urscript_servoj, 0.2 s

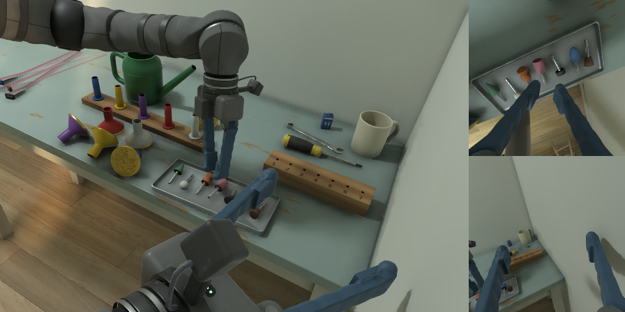R joints 15 76 -28 137 6 -39 -91, 555 -266 1096, 94 33 -11, 33 -94 -4, 124. L joints 65 23 -65 78 -141 113 22, 584 77 876, -8 -21 -97, 18 -96 19, 23. Camera 380 -441 1359, 33 71 -63, 93 -37 7
servoj([0.2562, 1.3233, -0.4803, 2.3923, 0.1039, -0.6752, -1.5863]) # right
rq_move(0) # right
servoj([1.1366, 0.3973, -1.1298, 1.3618, -2.4683, 1.9791, 0.3821]) # left
rq_move(208) # left

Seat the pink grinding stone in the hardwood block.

servoj([0.2546, 1.3245, -0.4791, 2.3914, 0.1011, -0.6708, -1.5854]) # right
servoj([1.1962, 0.2923, -1.1501, 1.0458, -2.4073, 2.0879, 0.3946]) # left
